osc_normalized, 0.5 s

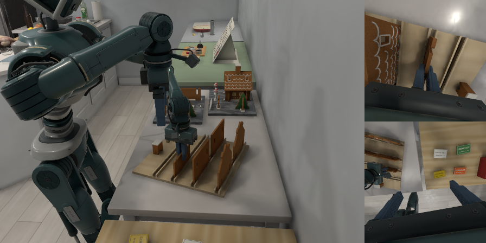R 401 -359 385, 0 0 -100, 0 -100 0, 110. L 444 -100 71, 0 0 -100, -90 44 0, 7. Base. Camera 455 -1082 722, 0 89 -46, 100 -2 -4

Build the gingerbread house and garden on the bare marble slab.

[0.000, 0.000, 0.000, 0.000, 0.000, 0.000, -1.00, 0.000, 0.040, 0.150, -0.006, 0.004, 0.048, 0.99, 0.000, 0.000, 0.000]
